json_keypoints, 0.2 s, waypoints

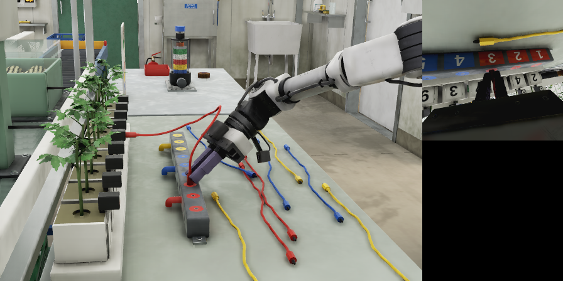R 834 -126 60, 76 9 -64, -11 99 0, 11. Base. Camera 1168 811 432, -35 -89 -29, -93 36 2
{"arm": {"points": [742.3, -136.4, 136.8, 835.5, -141.5, 59.8, 832.1, -110.7, 59.9]}, "base": [0.0, 0.0, 0.000]}

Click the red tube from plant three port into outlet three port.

{"arm": {"points": [741.5, -137.2, 137.9, 835.5, -149.1, 60.8, 830.4, -104.3, 60.9]}}
